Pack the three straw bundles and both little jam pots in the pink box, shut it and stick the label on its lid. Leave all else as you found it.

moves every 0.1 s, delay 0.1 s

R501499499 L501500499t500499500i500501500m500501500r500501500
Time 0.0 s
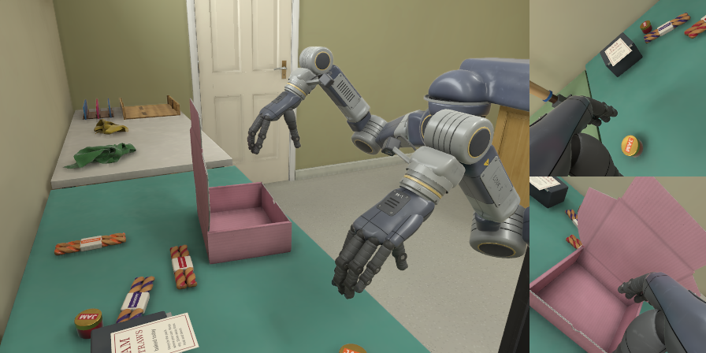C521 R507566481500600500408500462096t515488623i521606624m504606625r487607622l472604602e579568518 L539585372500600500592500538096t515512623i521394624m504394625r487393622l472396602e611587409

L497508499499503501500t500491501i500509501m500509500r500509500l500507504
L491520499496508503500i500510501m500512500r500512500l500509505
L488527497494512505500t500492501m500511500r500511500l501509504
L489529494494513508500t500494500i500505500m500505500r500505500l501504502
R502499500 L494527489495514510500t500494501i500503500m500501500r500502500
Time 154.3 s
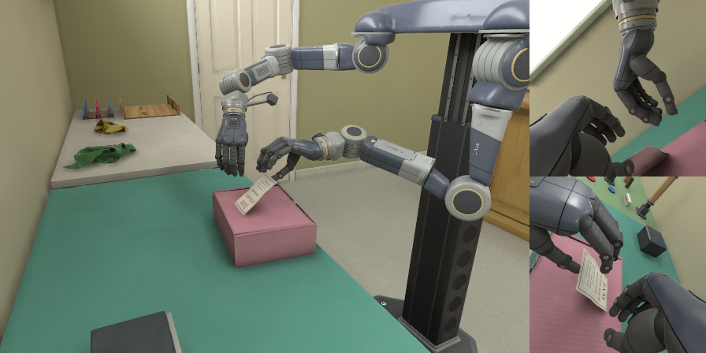C521 R482583481501600500499500400016t515532624i521563625m504563626r488563622l472565609e513518578 L501580471432568474566573518033t515479625i521431625m504431625r488430622l472428609e617588448

R509513470500493501500 L510514502t500501500
R511513471500493500500e493509473 L509513501t500499500
R510514476500494500500e495509476 L508513501t500498500
R506515485e498510485 L506511501t501497500
R504515493499499501500e500509493 L504508501t501497500
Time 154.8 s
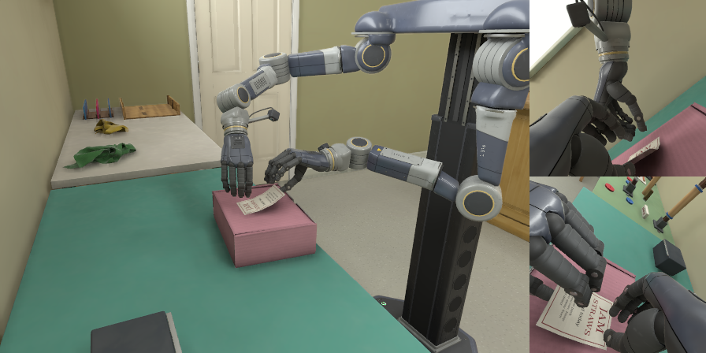C521 R486591466500600501512500401016t515531625i521563625m504563625r488563622l472565609e508524563 L506588472432568474566573518034t514480625i521431625m504431625r488430622l472428609e624588449

R503515498 Lt500496500
R502514500500500500500 L501501500
R502514500 Lt500497499
R502511500
R502509500
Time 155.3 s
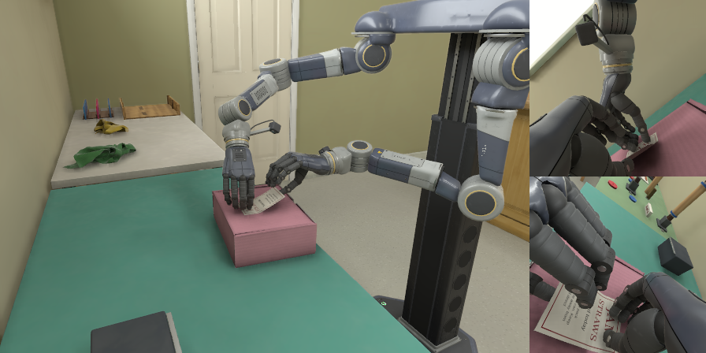C521 R487597465500600500512500401017t515531625i521562625m504562625r488563622l472565609e509529561 L506589472432568474566573518029t515475625i521431625m504431625r488430622l472428609e625588449

hold
hold
Rt499501499 Lt500501500
hold
Ri500500501
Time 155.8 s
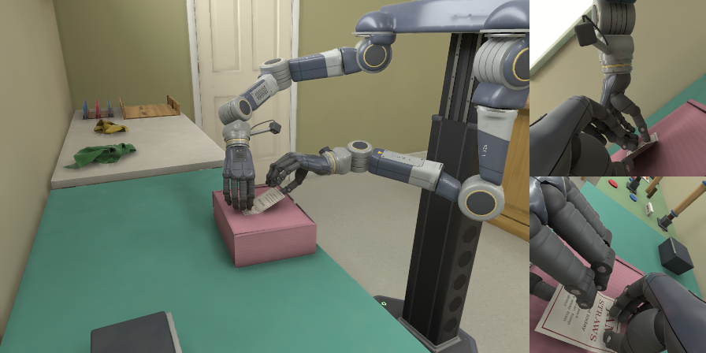C521 R487598465500600500512500401017t515530624i521562625m504562625r488563622l472565609e509529560 L506589472432568474566573518029t515475624i521431625m504431625r488430622l472428609e625588449

Rt499501500i500502501m500501501 L500499499t500501500
Rt500505499i500499500m500500501
Rt500510498i500498499m500499500 L500499499
Rt501512497i500497499m500498499
hold
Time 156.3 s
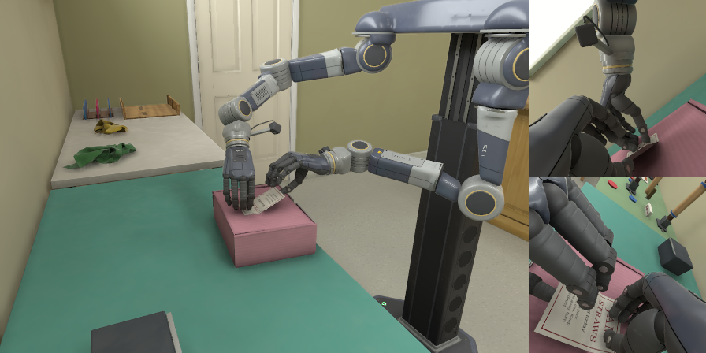C521 R487598465500600500512500401014t515532624i521560625m504561625r488563622l472565609e509529560 L506589472432568474566573518030t515476624i521431625m504431625r488430622l472428609e625588449

Rt500506499m500499500 L501500499501500497500
Rt500501500 L501501499502500492500
Rt499498501i500501501 L502502499503500489500
Rt499497501i500502501m500502501 L503503500504500487500
Rt499495501 L504503501504500487500
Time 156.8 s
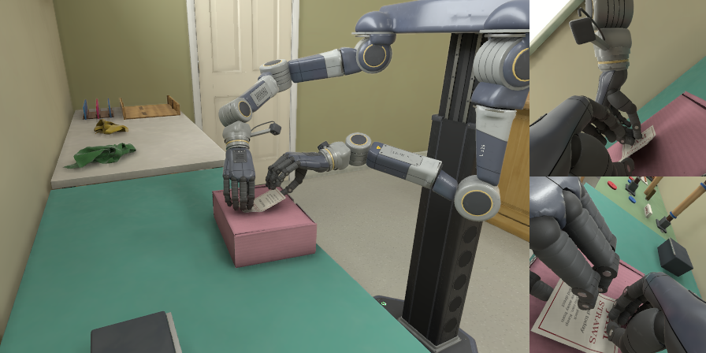C521 R487598464500600499512499401003t516540622i521558624m504559623r488563622l472565609e509530560 L507591472441577476574563521029t516475624i521431625m504431625r488430622l472428609e622588449

Rt499494502 L504501502504501488500
Ri500503502m500503502 L505501502503501490500
Rt499494502 L507501502502500493500
Ri500504501 L506501502501500496500
L503500501
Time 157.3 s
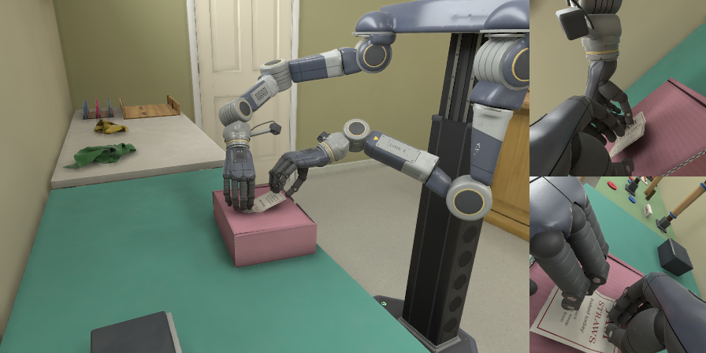C521 R487598465500600499512499401005t516538623i521557624m504560624r488563622l472565609e509530560 L510592473456588482585547524030t515476624i521431625m504431625r488430622l472428609e617588449

Rt499494501 L501499500
hold
Rt499494502
R500507503t499496501 L502494500t500507500i500492500m500492500r500492500l500492500
R498506503t500497501i500502501m500502501 L505483500t500515500i500484500m500485500r500485500l501487500
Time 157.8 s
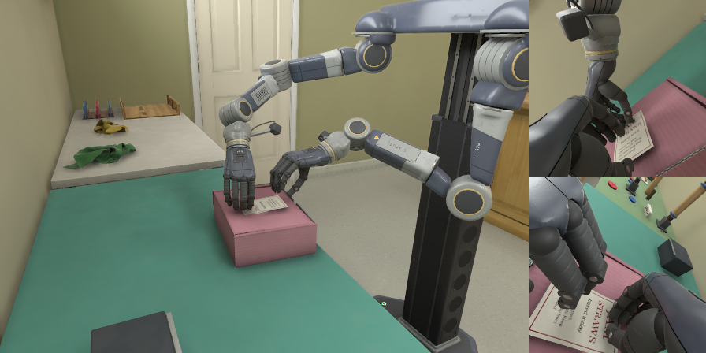C521 R487598465500600499512499401006t516538622i521558624m504560624r488563622l472565609e509530560 L511592473456588482585547524031t515476624i521431626m504431625r488430622l472428609e617588449

R494506504 L509475494r500488500
R491506504 L512474482500500499500r500493500
R491506503 L515476471501499498500l500497500
R489506503 L516478464501500498500
R489506503 L515480460501500498500
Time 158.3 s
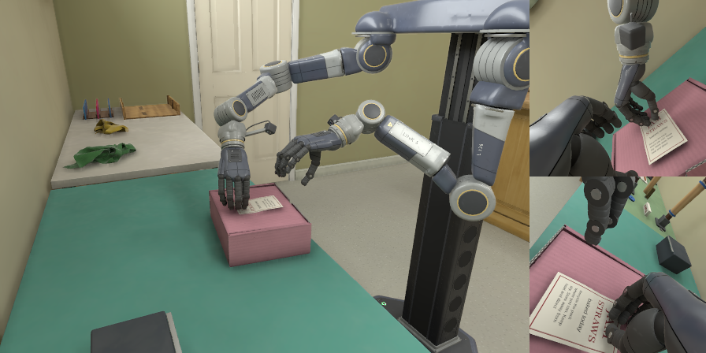C521 R483598465500600499513499401007t516537622i521558624m504560624r488563622l472565609e509530559 L517578464458589483586545525060t515491624i521416626m504416625r488415622l473414609e619588448

R490506503t499497501 L515481460501500498500
R491506503 L515482461500500498500
R493506503 L515481461500500498500
R496506503 L514482463501500498500
Ri500503501 L512484468501499498500
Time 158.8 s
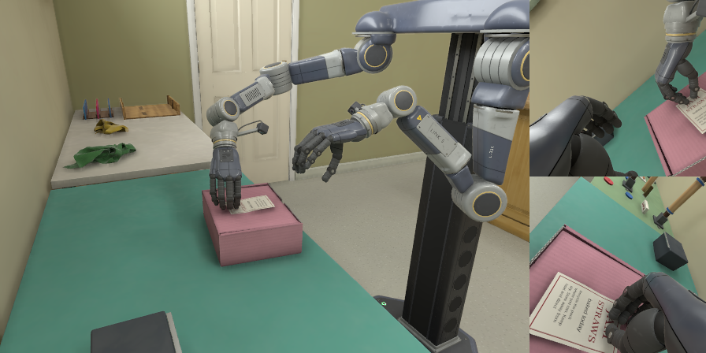C521 R479598466500600499512499401007t516537622i521558624m504560624r488563622l472565609e509531557 L526568442461591484587542525060t515491624i521416625m504416625r488415622l473413609e623588449

Rt499496501 L509489477
L505495490
hold
Rt499497501 L500500500
Ri500502501
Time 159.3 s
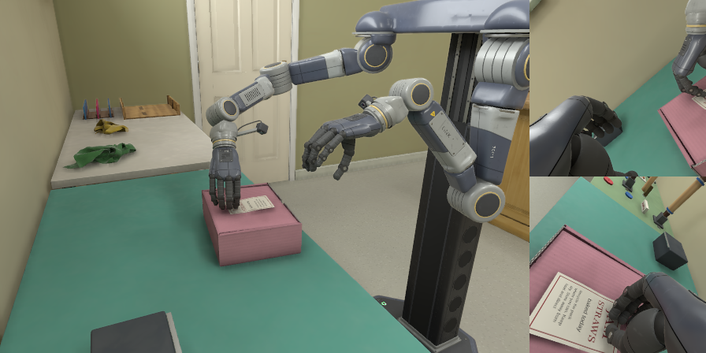C521 R479598466500600499512499401007t516537622i521558624m504560624r488563622l472565609e509531557 L529564434462591484588541526060t515491624i521416625m504416625r488415622l473413609e621588448

R501501503
R503492504e499492505
R512487505e499486511
R525490507t500496501i500502500
R528501507m500501500
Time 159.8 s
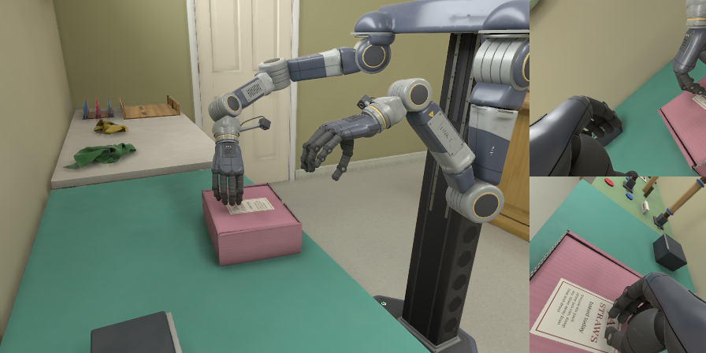C521 R482595467500600500512500401012t515534623i521560625m504561625r488563622l472565609e508528560 L528564434463591484588540526060t515491624i521416625m504416625r488415622l473413609e620588448

R515512504
R504515501
hold
R502501500
R504492501t499501500
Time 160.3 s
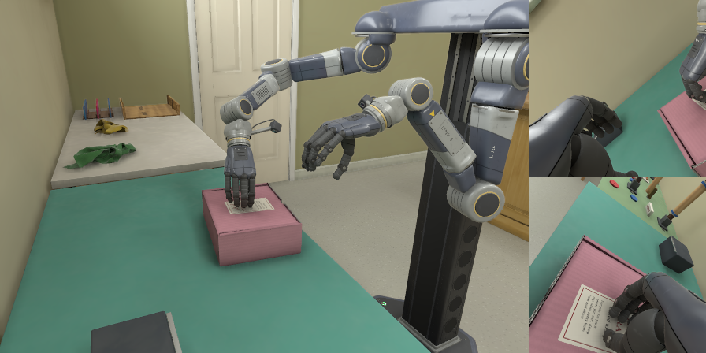C521 R487598469500600500512500401016t516531624i521562625m504562625r488563622l472565609e510529564 L529564434462591484588541526060t515491624i521416625m504416625r488415622l473413609e620588448

R513486503e500488509
R528491508e502488515
R532502509e504496515
R518512505e503505506
R504515501e501509498
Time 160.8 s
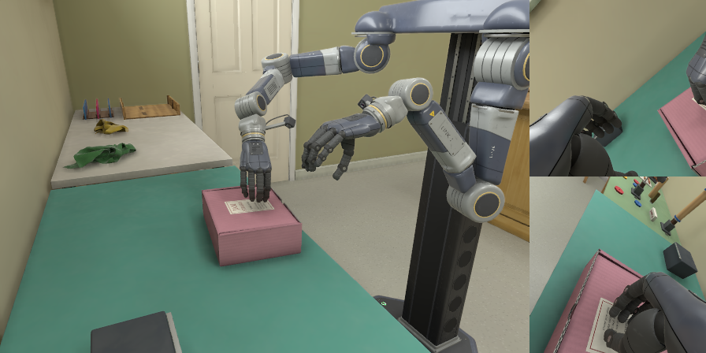C521 R498596472500600500512500401016t515532624i521562625m504562625r488563622l472565609e510525570 L529564434462591484588541526060t515491624i521416625m504416625r488415622l473413609e620588448

R500509499
hold
hold
R501493501t499490501i500509501m500509501r500509500l501509500
R500481501t499479500i500516500m500515500r500513500l501515501
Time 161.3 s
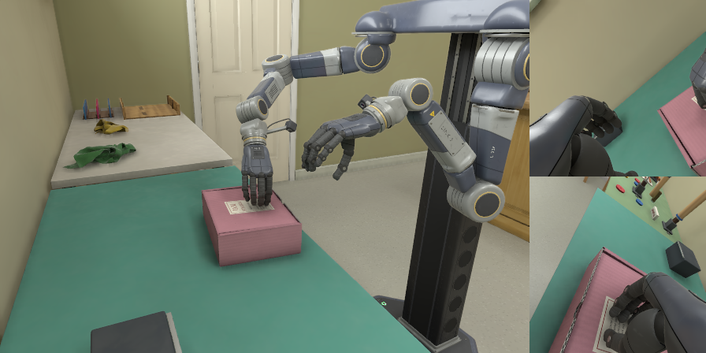C521 R498598472500600500512500401016t515531624i521562625m504563625r488563622l472565609e510527569 L529564434463591484588540526060t515491624i521416625m504416625r488415622l473413609e620588448

R498471504499501500500t500483500i500515500m500515500l500515500e500484507
R497468511500502500500t500492500r500509500
R494471520500504500500r500506500
R491476526500505500500
R488479529500506500500e511487525
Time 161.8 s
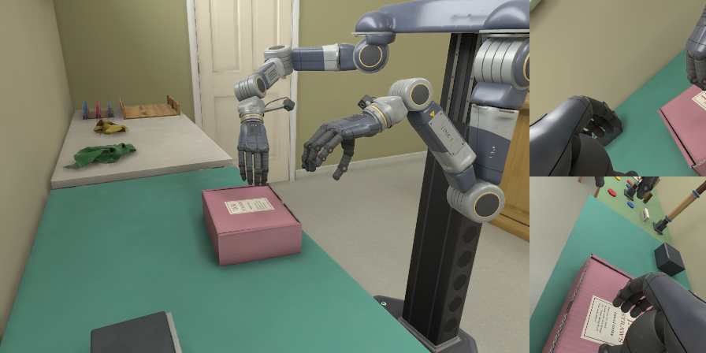C521 R495583478500600500508500400051t515514625i521579625m504579625r488579622l472582609e512519576 L529564434463591484588540526060t515491624i521416625m504416625r488415622l473413609e621588448

R487480531500506500500e512487524
R488481531500506500500e513492522
R488482530500506500500e513493521
R490484526500505500500e511493515
R493488520500504500500e509495512
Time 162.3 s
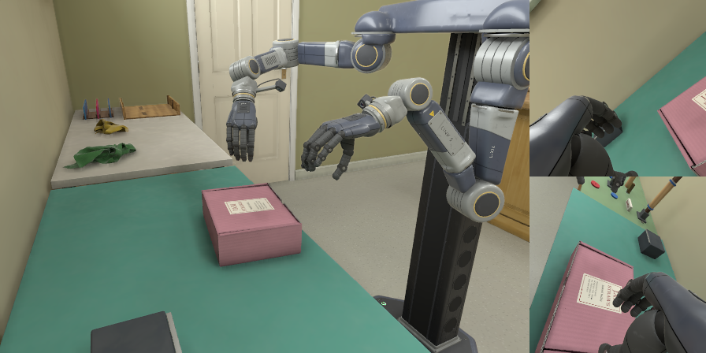C521 R487573495500600500496500400051t515514625i521579625m504579625r488580622l472582609e519513589 L529564434463591484588540526060t515491624i521416625m504416625r488415622l473413609e620588448

R497493510
R499497503
R500499500501500500500
R501500499
R502500499
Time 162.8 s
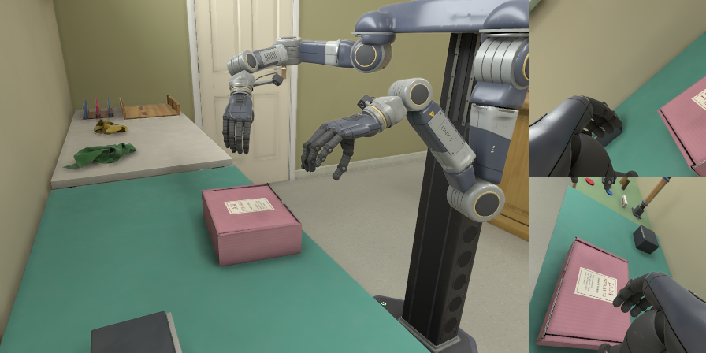C521 R485570499500600500494500400051t515514625i521579625m504579625r488580622l472582609e521511593 L529564434463591484588540526060t515491624i521416625m504416625r488415622l473413609e621588448

hold
hold
hold
hold
hold
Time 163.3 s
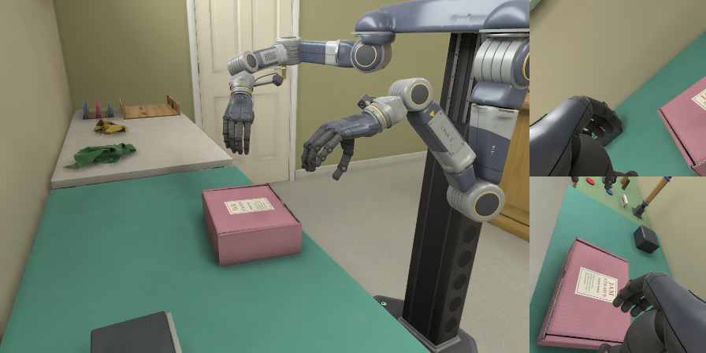C521 R486571499500600500494500400051t515514625i521579625m504579625r488580622l472582609e521511593 L529564434463591484588540526060t515491624i521416625m504416625r488415622l473413609e621588448

hold
hold
hold
hold
hold
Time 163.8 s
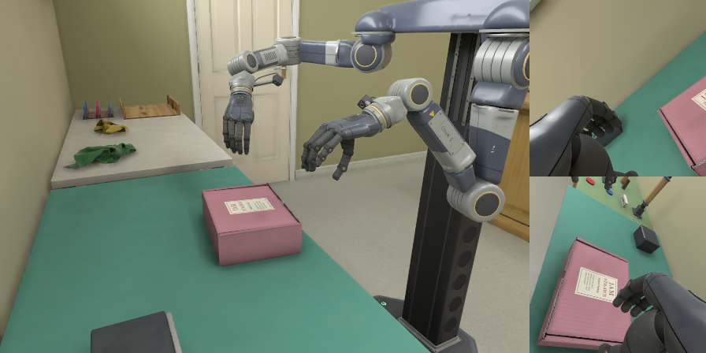C521 R486571499500600500494500400051t515514625i521579625m504579625r488580622l472582609e521511593 L529564434463591484588540526060t515491624i521416625m504416625r488415622l473413609e621588448

done
